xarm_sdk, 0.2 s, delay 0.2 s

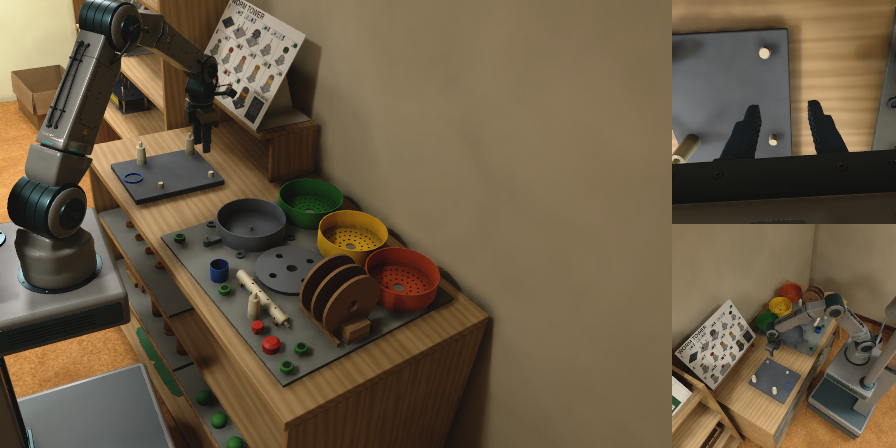R 482 336 149, 0 1 -100, 14 -99 -1, 44. Camera 22 -1099 942, 45 69 -57, 87 -48 11
arm.set_servo_cartesian([482.0, 335.6, 148.5, -179.4, 0.0, 8.1])
arm.set_gripper_position(340)

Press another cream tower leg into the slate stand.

arm.set_servo_cartesian([469.5, 231.9, 141.7, -179.8, 0.0, 10.7])
